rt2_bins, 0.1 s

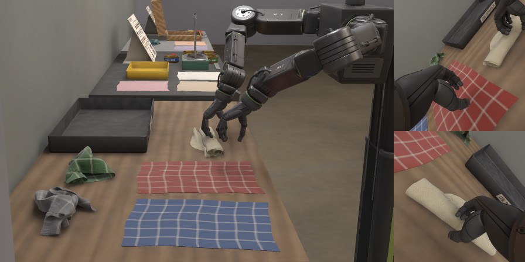R 476 -48 44, -25 -1 -97, 97 3 -25, 34, tips 12 15 105, 18 61 105, 3 63 105, -11 64 102, -23 65 92. L 449 201 102, 0 0 -100, -96 26 0, 30, tips 13 -18 105, 17 -61 105, 3 -60 105, -11 -61 102, -23 -62 91. Base. Camera 617 1782 570, -4 -96 -27, -100 3 1

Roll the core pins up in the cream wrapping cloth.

0 130 128 128 128 128 128 136 128 128 128 128 128 128 128 128 128 128 128 128 128 128 128 128 128 128 128 128 128 162 128 128 128 128 128 128 128 128 128 128 128 128 128 128 128 128 128 128
